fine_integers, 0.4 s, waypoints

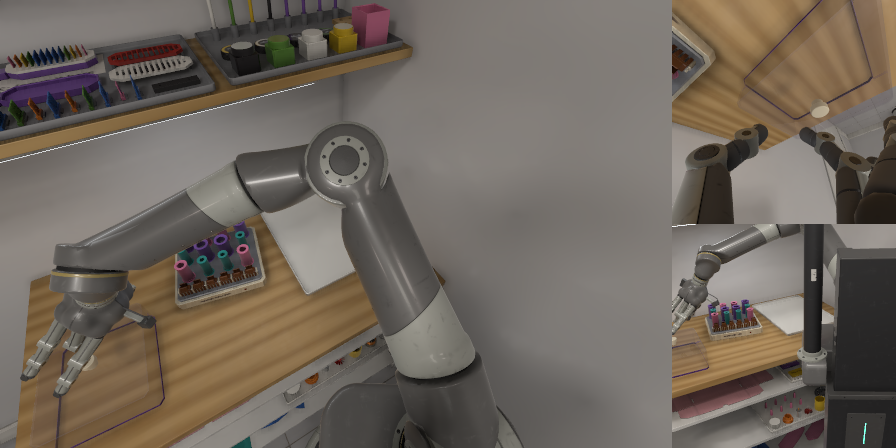R 272 655 160, 6 49 -87, -96 26 8, 42, tips 0 -34 176, 30 124 157, 0 32 179, -30 122 160. Base. Camera 18 159 778, 66 2 -75, 3 -100 0
27164,65483,15982,-16345,21931,5228,4231,0,-3404,17624,3034,12422,15685,0,3158,17857,-3035,12162,15975,0,0,0

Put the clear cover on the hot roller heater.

22348,67774,15268,-21679,18072,6562,4236,0,-3413,17619,3034,12398,15720,0,3162,17851,-3034,12555,15596,2,2,-1
